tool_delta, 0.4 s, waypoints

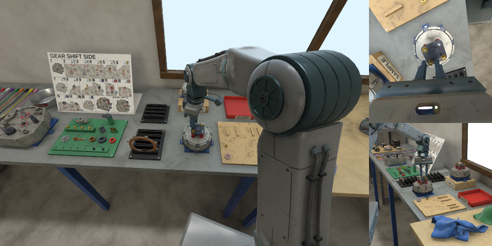R 39 500 481, -1 100 0, -35 0 -94, 21. Base. Head 21 46. Camera 617, 0 72 69, 100 0 0

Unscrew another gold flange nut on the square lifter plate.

R500500500500500517479 B500500500 E499500
